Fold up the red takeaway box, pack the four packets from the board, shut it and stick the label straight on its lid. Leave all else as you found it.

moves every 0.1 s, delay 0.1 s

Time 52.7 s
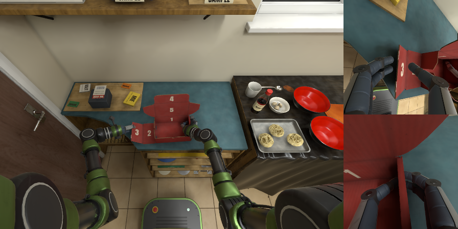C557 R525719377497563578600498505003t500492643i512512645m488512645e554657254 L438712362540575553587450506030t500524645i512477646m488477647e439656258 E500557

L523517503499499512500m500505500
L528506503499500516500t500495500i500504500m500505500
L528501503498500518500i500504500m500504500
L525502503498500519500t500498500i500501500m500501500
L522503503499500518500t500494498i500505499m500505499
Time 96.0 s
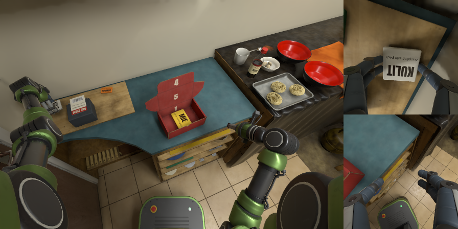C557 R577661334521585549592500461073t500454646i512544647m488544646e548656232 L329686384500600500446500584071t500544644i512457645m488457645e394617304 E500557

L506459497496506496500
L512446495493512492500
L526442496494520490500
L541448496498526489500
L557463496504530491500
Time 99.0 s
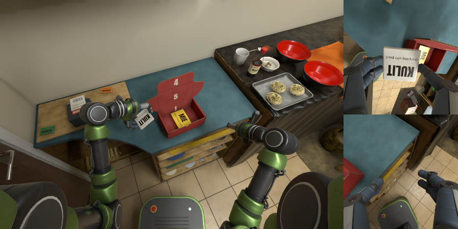C557 R577662334521585549592500461073t500454646i512544647m488544646e547656233 L472654344529593522578464551071t500544644i512457646m488457645e444657251 E500557

L568523510491511510500
L567525517490509511500
L567523521491507513500
L567521523491505514500
L568517523492503516500
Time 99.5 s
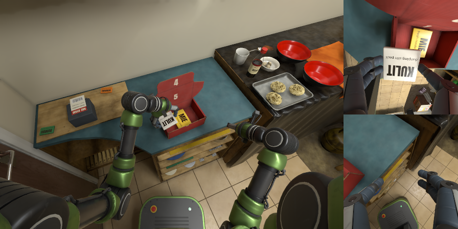C557 R577662334521585549592500461073t500454646i512544647m488544646e547656232 L498664350515599506588484544071t500544644i512457646m488457645e451654267 E500557

L565515523494502516500
L544520524496501512500
L520529524
L502541517
L495546510
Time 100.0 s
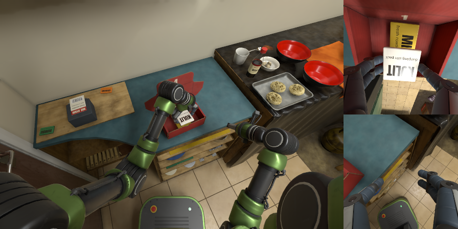C557 R577662334521585549592500461073t500454646i512544647m488544646e546656232 L514674359500600499590501543071t500544644i512457646m488457645e461648280 E500557

L496536503
L498521500
hold
hold
hold
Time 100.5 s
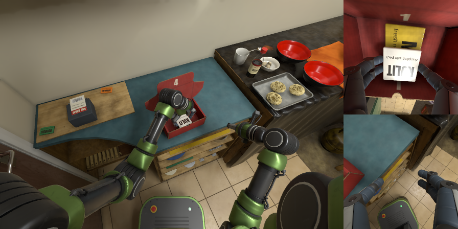C557 R577662334521585549592500461073t500454646i512544647m488544646e547656232 L514683360500600500590500543071t500544644i512457646m488457645e460650278 E500557

L499499499
hold
hold
L498499499
L497500499
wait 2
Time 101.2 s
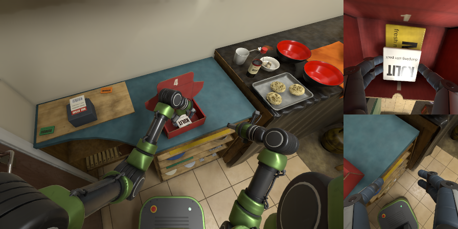C557 R577662334521585549592500461073t500454646i512544647m488544646e547656232 L513683360500600500590500543071t500544644i512457646m488457645e460650278 E500557

L499499499
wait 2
L500500499
L500502499
L500504499
L499505499
L499506499
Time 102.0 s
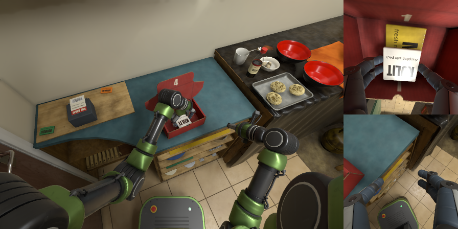C557 R577662334521585549592500461073t500454646i512544647m488544646e547656232 L513684360500600500590500543071t500544644i512457646m488457645e460650277 E500557

L499506499
L499505499
hold
hold
L499499499
